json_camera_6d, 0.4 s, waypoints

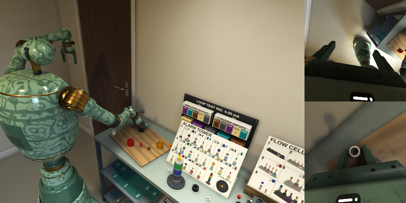R -59 202 1570, 60 59 55, 32 45 -83, 42. L -668 -323 1487, -5 88 47, 91 23 -34, 110. Base. Camera 943, 4 -88 -46
{"right": {"position": [-0.059, 0.202, 1.570], "rotation": [0.735, -0.673, -0.082, 0.319, 0.449, -0.834], "gripper": 0.042}, "left": {"position": [-0.668, -0.323, 1.487], "rotation": [0.403, -0.412, 0.817, 0.914, 0.225, -0.337], "gripper": 0.110}, "base": [0.000, 0.000, 0.000]}

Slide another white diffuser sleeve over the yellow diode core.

{"right": {"position": [-0.060, 0.202, 1.570], "rotation": [0.738, -0.671, -0.080, 0.319, 0.450, -0.834], "gripper": 0.030}, "left": {"position": [-0.668, -0.323, 1.487], "rotation": [0.403, -0.412, 0.817, 0.914, 0.225, -0.337], "gripper": 0.110}, "base": [0.000, 0.000, 0.000]}
